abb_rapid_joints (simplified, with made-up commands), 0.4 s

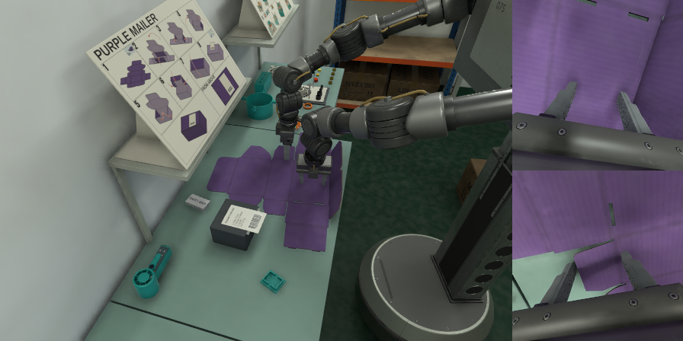R joints 65 15 -88 43 -68 -10 124, 607 -224 21, 1 5 -100, 17 98 5, 71. L joints 69 -12 -113 44 -54 6 51, 531 -60 16, -3 -19 -98, -99 16 0, 63. Torso joints 858. Base. Camera 671 770 841, 5 -73 -68, -100 -1 -5
T_ROB_R: MoveAbsJ [65.5,15.4,-87.7,43.0,-67.8,-10.0,124.1], v10, fine, tool0;
T_ROB_R: g_MoveTo 70.8;
T_ROB_L: MoveAbsJ [69.4,-11.7,-113.4,44.3,-53.8,6.0,51.2], v10, fine, tool0;
T_ROB_L: g_MoveTo 62.9;
Set_torso [858.1];
Set_base [0.0,0.0,0.0];

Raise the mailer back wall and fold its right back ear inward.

T_ROB_R: MoveAbsJ [66.6,13.6,-87.0,42.3,-69.3,-10.5,125.2], v50, fine, tool0;
T_ROB_L: MoveAbsJ [68.1,-12.6,-114.4,41.3,-52.8,7.2,49.9], v30, fine, tool0;
T_ROB_L: g_MoveTo 63.0;
Set_torso [857.3];
